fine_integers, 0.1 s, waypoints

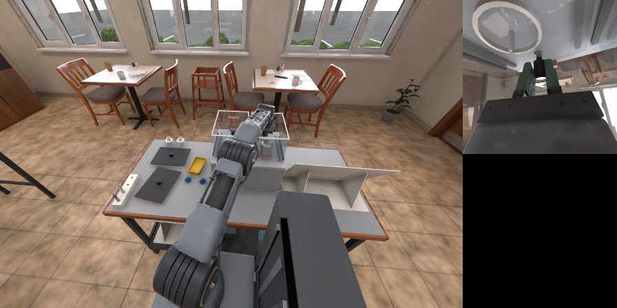R -139 -690 985, -11 -46 -88, 97 -24 0, 20. Base. Head -83 43. Camera -50 84 1529, 9 -73 -68, -99 -12 0
-13891,-68997,98543,21904,17220,-5420,2038,0,0,0,-14509,7499

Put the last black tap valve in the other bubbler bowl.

-13910,-68906,97827,21714,17204,-5484,45,92,-1,-1,-14467,7498
